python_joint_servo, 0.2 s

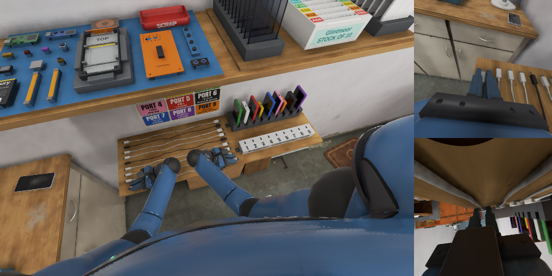R joints -25 4 76 -51 -104 -68, 419 -246 18, 1 -83 -56, 100 1 0, 15. L joints -27 6 71 -53 -106 -64, 416 236 18, 0 87 -50, 100 0 0, 11. Torso joints 819. Base. Camera 95 -19 839, 50 -14 -86, -27 -96 0
right.servo_j([-0.429, 0.078, 1.320, -0.894, -1.813, -1.181])
right.gripper.move(0.015)
left.servo_j([-0.474, 0.113, 1.231, -0.931, -1.852, -1.121])
left.gripper.move(0.011)
torso.move(0.819)
base.move(0.000, 0.000, 0.000)

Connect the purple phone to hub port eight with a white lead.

right.servo_j([-0.431, 0.066, 1.358, -0.899, -1.830, -1.201])
right.gripper.move(0.000)
left.servo_j([-0.480, 0.103, 1.270, -0.933, -1.870, -1.140])
left.gripper.move(0.000)
